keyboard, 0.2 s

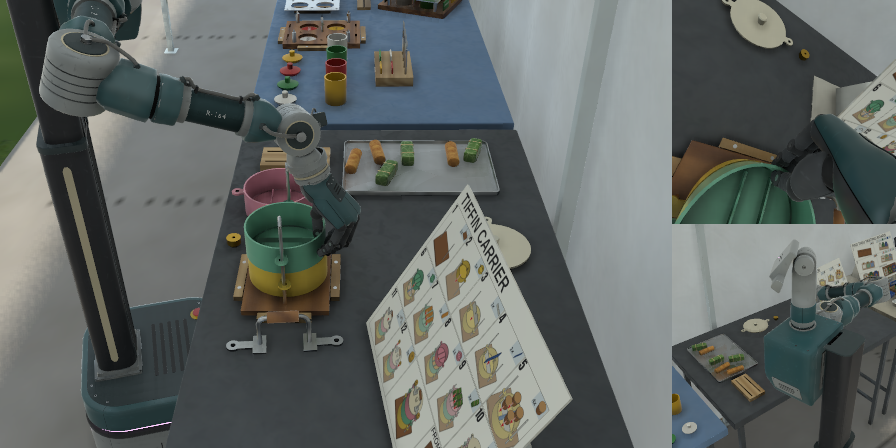R -29 769 1040, -29 96 7, 92 29 -25, 0, tips 15 37 124, 21 50 125, 4 50 125, -12 47 122, -28 49 110. Base. Camera 867, -1 58 82, 100 1 0

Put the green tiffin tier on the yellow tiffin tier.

> thumb -1 -4 1 index 0 1 0 middle 0 3 1 ring 0 2 0 little 0 2 0
